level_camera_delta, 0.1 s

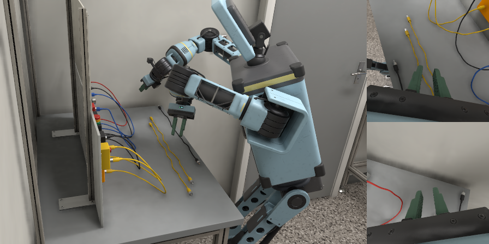R -155 694 1776, -49 73 48, 64 -8 76, 23. L 24 732 1382, -14 77 -62, -97 0 23, 23. Base. Camera 848, 3 44 90, 100 -7 0

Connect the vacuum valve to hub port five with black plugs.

R538529541496525501500 L543512488500475500500 B500500500
